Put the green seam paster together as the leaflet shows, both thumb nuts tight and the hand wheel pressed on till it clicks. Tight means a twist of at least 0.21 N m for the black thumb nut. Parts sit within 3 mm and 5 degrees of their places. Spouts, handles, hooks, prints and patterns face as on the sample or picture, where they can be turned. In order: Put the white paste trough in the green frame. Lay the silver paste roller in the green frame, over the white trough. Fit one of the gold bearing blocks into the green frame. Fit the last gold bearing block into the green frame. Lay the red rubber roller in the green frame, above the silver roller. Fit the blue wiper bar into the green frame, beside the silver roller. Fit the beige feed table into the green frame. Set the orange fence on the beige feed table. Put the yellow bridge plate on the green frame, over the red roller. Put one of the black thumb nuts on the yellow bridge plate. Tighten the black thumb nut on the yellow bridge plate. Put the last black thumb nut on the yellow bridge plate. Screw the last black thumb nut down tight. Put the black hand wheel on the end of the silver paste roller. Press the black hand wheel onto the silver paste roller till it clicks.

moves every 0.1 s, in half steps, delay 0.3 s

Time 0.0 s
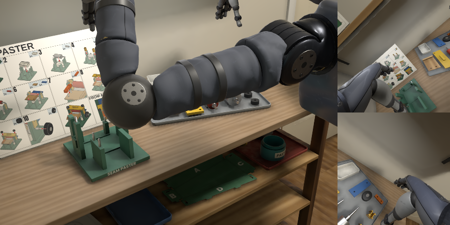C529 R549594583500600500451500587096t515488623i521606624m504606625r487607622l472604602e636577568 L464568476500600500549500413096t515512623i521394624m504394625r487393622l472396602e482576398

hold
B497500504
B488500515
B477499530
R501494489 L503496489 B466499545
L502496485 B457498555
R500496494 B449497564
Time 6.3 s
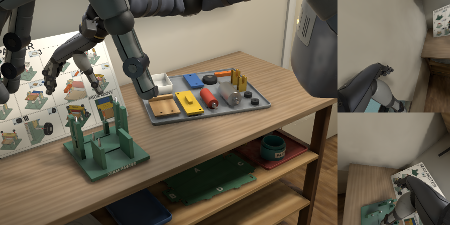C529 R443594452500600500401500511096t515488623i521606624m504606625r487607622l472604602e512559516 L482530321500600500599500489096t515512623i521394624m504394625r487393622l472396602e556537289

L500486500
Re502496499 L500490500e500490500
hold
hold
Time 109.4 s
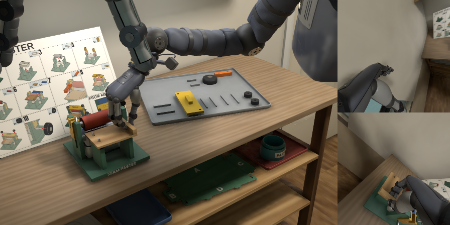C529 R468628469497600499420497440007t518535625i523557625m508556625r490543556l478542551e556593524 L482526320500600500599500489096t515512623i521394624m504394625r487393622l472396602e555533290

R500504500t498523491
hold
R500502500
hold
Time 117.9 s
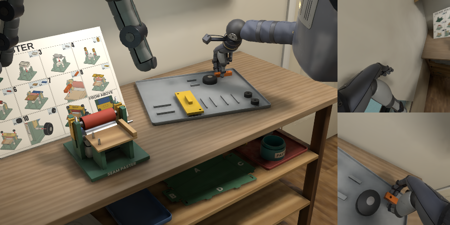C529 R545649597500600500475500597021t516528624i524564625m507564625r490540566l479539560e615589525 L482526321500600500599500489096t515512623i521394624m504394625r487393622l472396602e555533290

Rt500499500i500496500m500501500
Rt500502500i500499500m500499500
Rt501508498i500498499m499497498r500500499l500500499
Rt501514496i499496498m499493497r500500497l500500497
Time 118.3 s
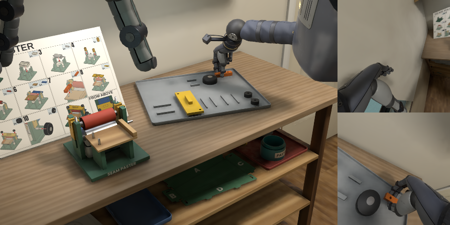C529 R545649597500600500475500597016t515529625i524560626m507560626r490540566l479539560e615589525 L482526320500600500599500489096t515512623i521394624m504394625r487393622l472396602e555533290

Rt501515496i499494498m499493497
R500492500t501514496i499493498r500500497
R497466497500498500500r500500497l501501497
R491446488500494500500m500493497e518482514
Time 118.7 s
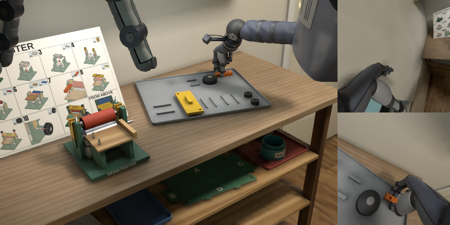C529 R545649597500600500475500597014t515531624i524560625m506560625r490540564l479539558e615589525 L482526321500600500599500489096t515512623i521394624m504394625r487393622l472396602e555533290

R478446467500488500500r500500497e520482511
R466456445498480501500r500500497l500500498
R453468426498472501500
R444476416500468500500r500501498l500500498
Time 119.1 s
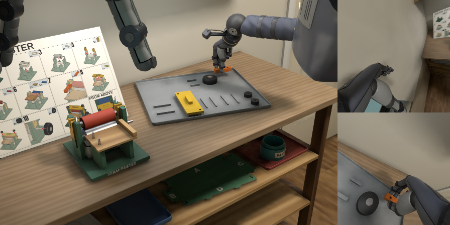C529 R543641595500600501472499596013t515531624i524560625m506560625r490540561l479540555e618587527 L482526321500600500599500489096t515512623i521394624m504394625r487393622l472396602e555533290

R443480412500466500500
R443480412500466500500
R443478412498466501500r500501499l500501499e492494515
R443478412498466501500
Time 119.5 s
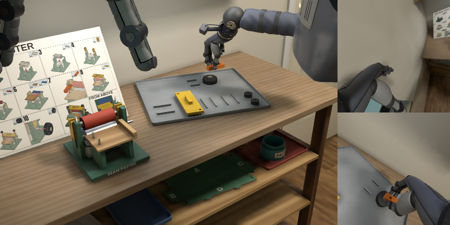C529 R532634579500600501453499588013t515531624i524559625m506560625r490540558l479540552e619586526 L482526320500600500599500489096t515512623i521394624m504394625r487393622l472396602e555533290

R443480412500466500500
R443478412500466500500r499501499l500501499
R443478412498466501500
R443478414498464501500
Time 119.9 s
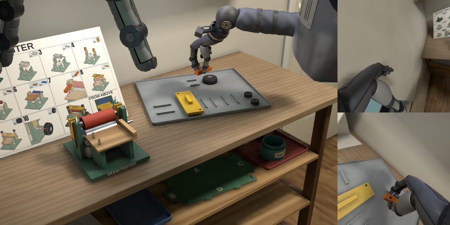C529 R520630559500600501432500573013t515531624i524559625m506560625r490541557l478541551e616586529 L482526321500600500599500489096t515512623i521394624m504394625r487393622l472396602e555533290

R443480414498466501500
R443478412498466501500
R443478412500466500500
R443478412500466500500
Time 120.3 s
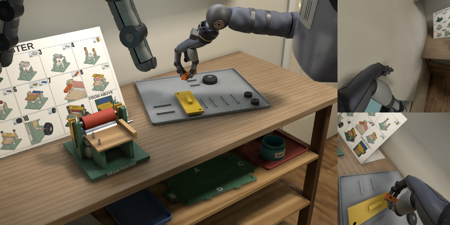C529 R506625537500600500413500550013t515531624i524559625m506560625r490542556l478542551e607587533 L482526321500600500599500489096t515512623i521394624m504394625r487393622l472396602e555533290

R443478412498466501500
R443478414498466501500
R443478414498466501500
R443478412498466501500
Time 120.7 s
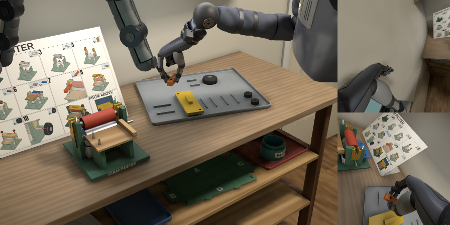C529 R495620520500600501404500529013t515531624i524559625m506560625r490542556l478542551e592590535 L482526321500600500599500489096t515512623i521394624m504394625r487393622l472396602e555533290

R443480412500466500500
R443478412500466500500
R443478412498466501500
R445478411498466501500
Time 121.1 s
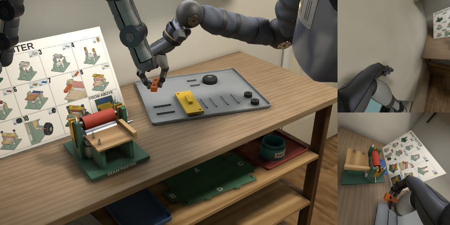C529 R481615499500600500400500500013t515531624i524559625m506560625r490542556l478542551e574593531 L482526321500600500599500489096t515512623i521394624m504394625r487393622l472396602e555533290

R445478413499466502500
R443478414499468502500
R443478412498468501500
R443480414500468500500
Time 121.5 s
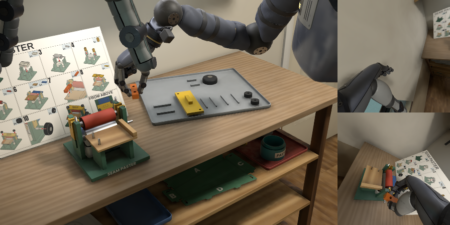C529 R469610479500600500403500475013t515531624i524559625m506560625r490542556l478542551e555593524 L482526321500600500599500489096t515512623i521394624m504394625r487393622l472396602e555533290

R450484422500470500500
R457496435498474501500
R471522454499482502500
R484550473499490502500
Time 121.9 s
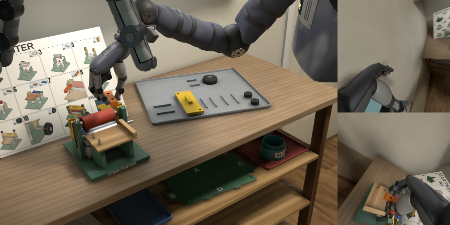C529 R458607462500600500411501455013t515531624i524559625m506560625r490542556l478542551e538589513 L482526320500600500599500489096t515512623i521394624m504394625r487393622l472396602e555533290

R495570491i498492497m500494498r500501499
R500572500
R501554502500500500500
R500534500
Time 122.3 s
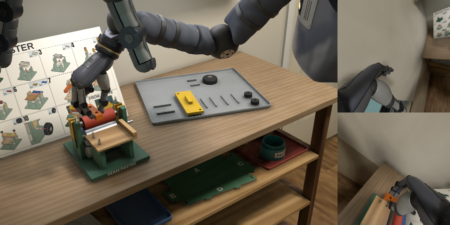C529 R452614453500600500417500444013t515531624i524559625m506560625r490542556l478542551e536590508 L482526320500600500599500489096t515512623i521394624m504394625r487393622l472396602e555533290

R500516500
hold
hold
hold
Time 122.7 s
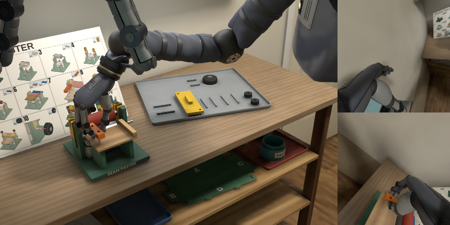C529 R452624454500600500417500444013t515531624i523559625m507560625r490543556l478542551e538592508 L482526320500600500599500489096t515512623i521394624m504394625r487393622l472396602e555533290

R500502500
R498504499500502500500
R498504499
R500504500
R500504500
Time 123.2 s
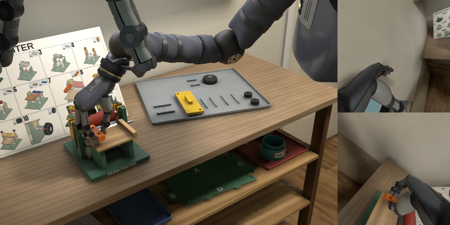C529 R452625454500600500417500445013t515531624i523559625m507560625r490543556l478542551e539592507 L482526321500600500599500489096t515512623i521394624m504394625r487393622l472396602e555533290

R500504500
R500506500
R501506502
R502508499
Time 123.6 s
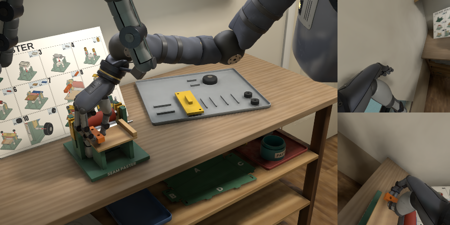C529 R452626453500600500417500445013t515531624i523559625m507560625r490543556l478542551e539592507 L482526321500600500599500489096t515512623i521394624m504394625r487393622l472396602e555533290

R500508500
R500508500
R500508500
R500506500
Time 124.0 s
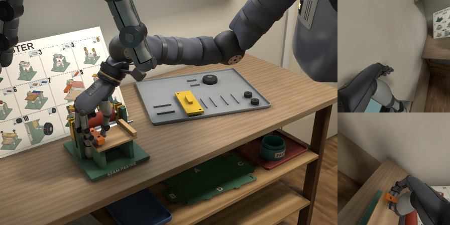C529 R452627453500600500417500445013t515531624i523559625m507560625r490543556l478542551e539593507 L482526320500600500599500489096t515512623i521394624m504394625r487393622l472396602e555533290

R500504500
hold
hold
Rt500509498i499496499m500496499
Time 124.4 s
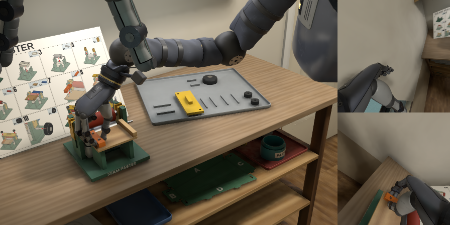C529 R452629453500600500417500445013t515531624i523559625m507560625r490543556l478542551e539593507 L482526320500600500599500489096t515512623i521394624m504394625r487393622l472396602e555533290

Rt500502500i500499500m500499500
Rt500499500i500501500m500501500
Rt500498500i500502500m500503500
Rt500497500i500504500m500504500
Rt500495500i500506500m500507500r500499501l500500501
Ri500506500r500498504l500498504
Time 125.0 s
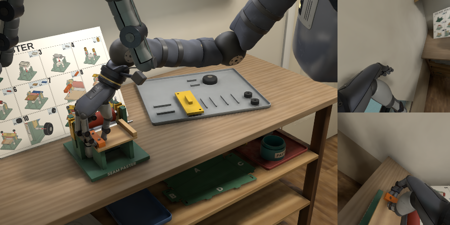C529 R452629453500600500417500445017t515529624i523561625m507561626r490543556l478542551e539593507 L482526320500600500599500489096t515512623i521394624m504394625r487393622l472396602e555533290

Rt500498500r500497505l501497504
Rr500499506l500499504
Ri500501500l501500502
R500496500r500500502l501500502
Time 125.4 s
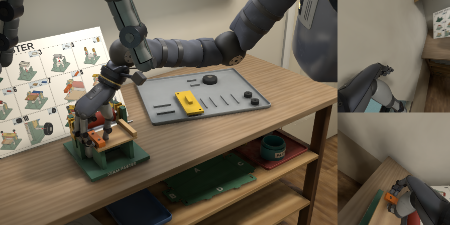C529 R452629453500600500417500445028t514525624i523567625m507568626r490541559l478540554e539593507 L482526320500600500599500489096t515512623i521394624m504394625r487393622l472396602e555533290

R500482500r500500502l501500502
R501472502r500500502
R501474502r500500502l500500502
R500484500r500500502
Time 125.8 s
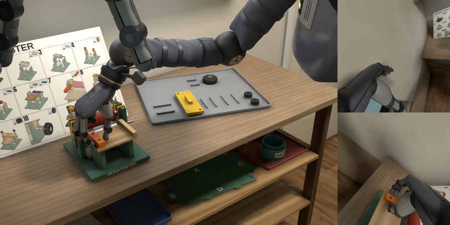C529 R452627453500600500417500445028t514525625i523568625m507568626r490540563l479540557e539593507 L482526320500600500599500489096t515512623i521394624m504394625r487393622l472396602e555533290

R500492500l500500502
hold
Rl500500501
hold
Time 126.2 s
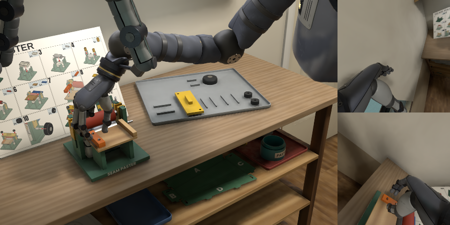C529 R452624454500600500417500445028t514525625i523568625m507568626r490540566l478540559e538592508 L482526320500600500599500489096t515512623i521394624m504394625r487393622l472396602e555533290

R502492501
R507472504
R517458510500502500500
R537464523500504500500
R560482538500506500500
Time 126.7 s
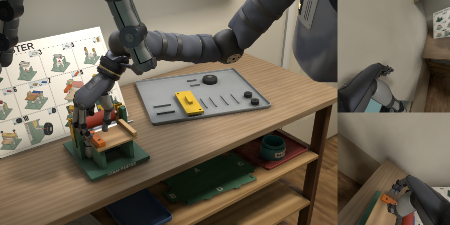C529 R453620454500600500416500445028t514525625i523568625m507568626r490540566l478540560e538592508 L482526320500600500599500489096t515512623i521394624m504394625r487393622l472396602e555533290

R577504545500508500500
R583516552500508500500
R582522558499508498500
R579522561499508498500
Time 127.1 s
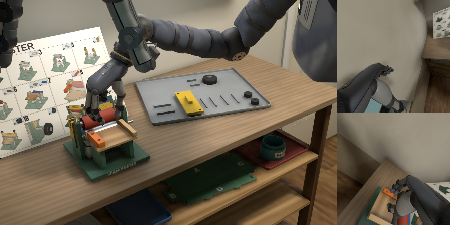C529 R464617461499600500414499449028t514525625i523568625m507568626r490540566l478540560e548593516 L482526320500600500599500489096t515512623i521394624m504394625r487393622l472396602e555533290

R576524564499508498500
R570524568500508500500
R568524573502510499500
R565524578501510498500
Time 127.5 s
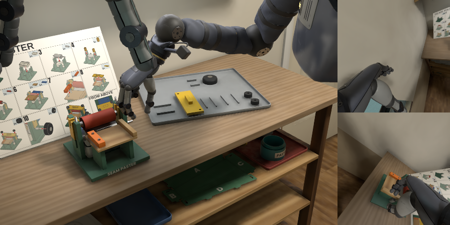C529 R482621474500600499411499454028t514525625i523568625m507568626r490540566l478540560e567593529 L482526320500600500599500489096t515512623i521394624m504394625r487393622l472396602e555533290

R558524582499508498500
R552524583500508500500
R548524586500510500500
R543524590500510500500e563440535
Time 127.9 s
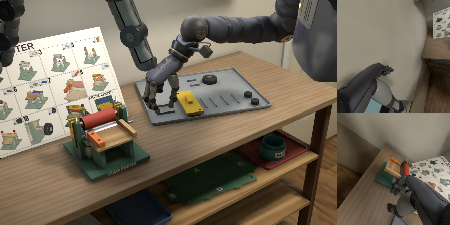C529 R497627494500600500408500461028t514525625i523568625m507568626r490540566l478540560e587585541 L482526321500600500599500489096t515512623i521394624m504394625r487393622l472396602e555533290

R538524593500508500500
R534524594502508499500
R528522596502510499500
R521522594500510500500
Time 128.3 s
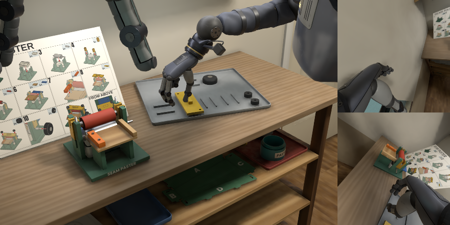C529 R506632513500600499405499468028t514525625i523568625m507568626r490540566l478540560e601571549 L482526320500600500599500489096t515512623i521394624m504394625r487393622l472396602e555533290

R517520585500508500500
R516516572502506499500
R512510551e503476510
R507510531500502500500
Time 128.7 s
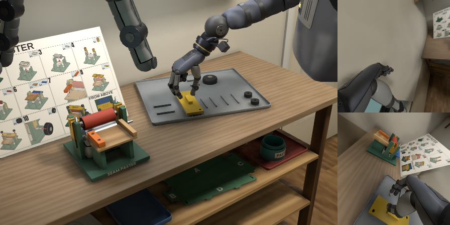C529 R511637533499600500403499474028t514525625i523568625m507568626r490540566l478540560e605559555 L482526321500600500599500489096t515512623i521394624m504394625r487393622l472396602e555533290

R504518514
R501520504
R500514500
hold
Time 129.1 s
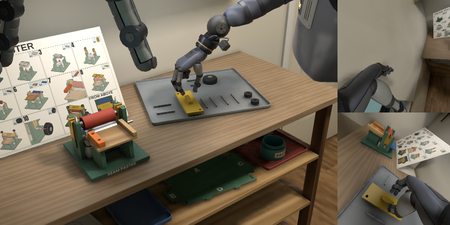C529 R512639539499600500403499475028t514525625i523568625m507568626r490540566l478540560e605556556 L482526321500600500599500489096t515512623i521394624m504394625r487393622l472396602e555533290

hold
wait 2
R499502498
R499506498
R498510501
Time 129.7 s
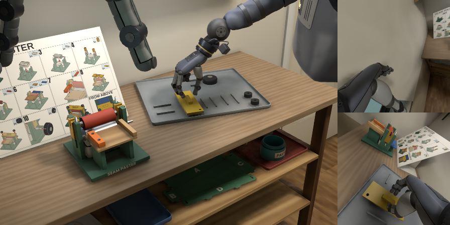C529 R512641539500600500403500475028t514525625i523568625m507568626r490540566l478540560e605557556 L482526321500600500599500489096t515512623i521394624m504394625r487393622l472396602e555533290

R498510501
R500512500
R502512499
R500510500
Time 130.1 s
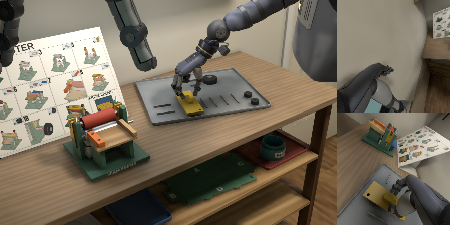C529 R511643539500600500403500475028t514525625i523568625m507568626r490540566l478540560e605559555 L482526321500600500599500489096t515512623i521394624m504394625r487393622l472396602e555533290

R500508500
hold
R500502500
hold
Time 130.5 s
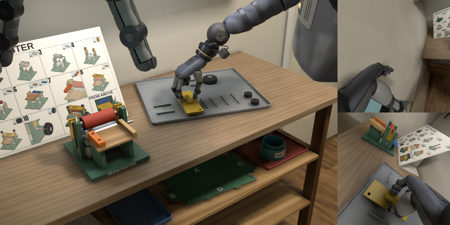C529 R512645539500600500403500475028t514525625i523568625m507568626r490540566l478540560e605560555 L482526321500600500599500489096t515512623i521394624m504394625r487393622l472396602e555533290

hold
Rt501506500i500495500m499494500
hold
Ri500495500m500494500
Rt500505500i500495500m500494500
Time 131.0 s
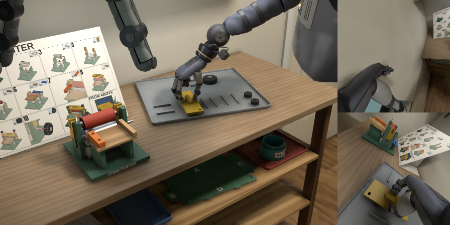C529 R512645539500600500403500475028t514525625i523568625m507568626r490540566l478540560e604560555 L482526321500600500599500489096t515512623i521394624m504394625r487393622l472396602e555533290

Rt500504500i500495500m500494500
Rt500505500i500495500m500494500
Rt500500499i500495500m500499499
Rt500505498i500498499m500497498
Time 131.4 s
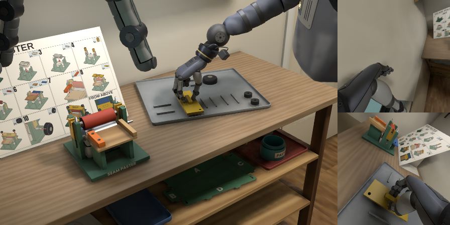C529 R512645539500600500403500475014t515532625i523561625m506560626r490540566l478540560e604560555 L482526321500600500599500489096t515512623i521394624m504394625r487393622l472396602e555533290

Rt501515495i499495497m499493496r500500498l501500498
Rt502524492i498492496m499489495r500500497
R500486500t503526490i498490496m499488494l501500497
R500460500i498489496r500500497
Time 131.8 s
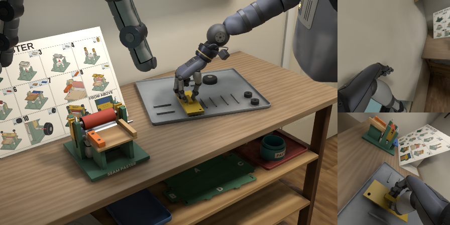C529 R512645539500600500403500475011t515532624i524558625m506558625r490540566l478540559e604560555 L482526321500600500599500489096t515512623i521394624m504394625r487393622l472396602e555533290

R496436493500504500500t502523491r500500497l501500498
R492420477500508500500l501500498
R486422456499516498500r500500497l500500498
R479440431499526498500
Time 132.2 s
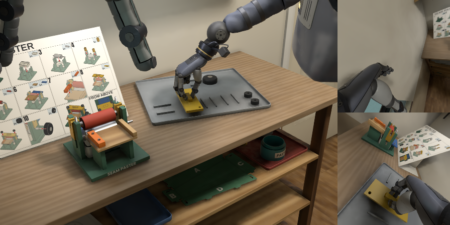C529 R512640539500600500403500475009t515535624i523559625m506558625r490540562l479540556e606556556 L482526321500600500599500489096t515512623i521394624m504394625r487393622l472396602e555533290

R469458417500532500500r500501497l500500498
R464470412500534500500
R458474414500536500500r500501498l500501498e448612438
R453476418500536500500
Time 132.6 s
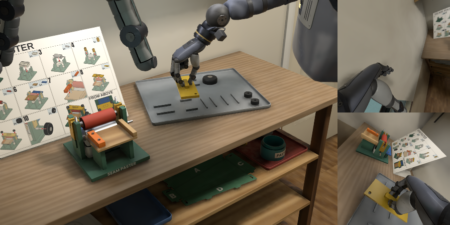C529 R508626527500600500400500490009t515535624i523559625m506558625r490540559l479540554e607566551 L482526321500600500599500489096t515512623i521394624m504394625r487393622l472396602e555533290

R450476422500536500500
R447476427500534500500r499501499l500501499
R442476433500534500500
R438476438502536499500
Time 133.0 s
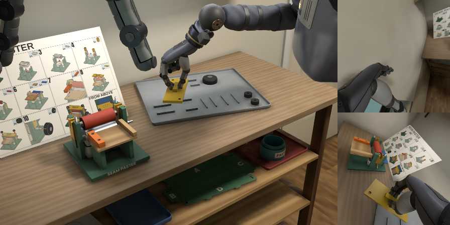C529 R499620509500600499402500517009t515535624i523559625m506558625r490541557l478541552e593588536 L482526321500600500599500489096t515512623i521394624m504394625r487393622l472396602e555533290

R432476442502536499500r500501499
R427476445500536500500
R422476451500534500500
R420476458500534500500
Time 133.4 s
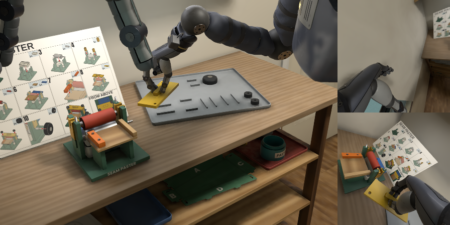C529 R486615494500600500410500543009t515535624i523559625m506558625r490542556l478541551e569600518 L482526321500600500599500489096t515512623i521394624m504394625r487393622l472396602e555533290

R415476463500536500500
R410478467500536500500
R414484472501532502500
R427496476501526502500
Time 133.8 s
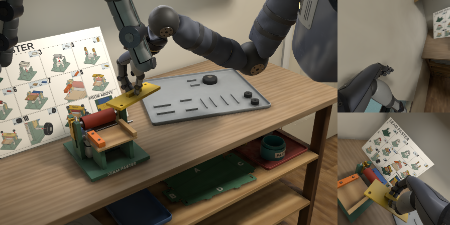C529 R468610484500600500425500566009t515535624i523559625m506558625r490543556l478541551e547599500 L482526320500600500599500489096t515512623i521394624m504394625r487393622l472396602e555533290

R448510483501520502500
R473520493
R494520500500504500500
R501510502
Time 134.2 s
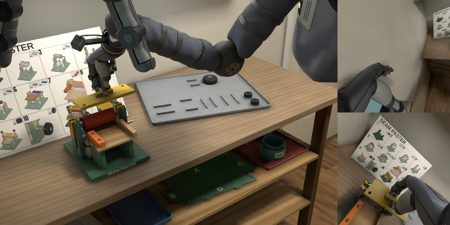C529 R451608478500600500441500581009t515535624i523559625m506558625r490543556l478541551e532592488 L481526320500600500599500489096t515512623i521394624m504394625r487393622l472396602e555533290

hold
hold
hold
R501502502501496502500
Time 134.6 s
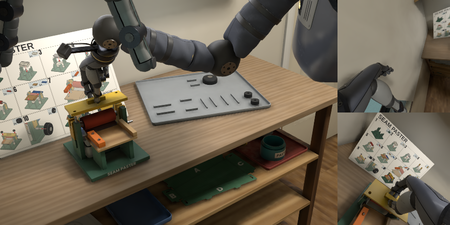C529 R449612477500600500444500583009t515535624i523559625m506558625r490543556l478541551e532592487 L482526321500600500599500489096t515512623i521394624m504394625r487393622l472396602e555533290

R501504502502492501500
R501504502
R500502500
R500504500
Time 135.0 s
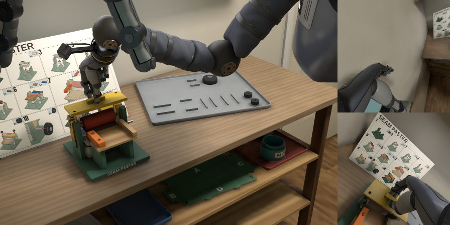C529 R449612477500600501442499581009t515535624i523559625m506558625r490543556l478541551e533593488 L482526320500600500599500489096t515512623i521394624m504394625r487393622l472396602e555533290

R500504500
R500504500
R502504499
R502506499t501523491i498488496m500489495e502500508
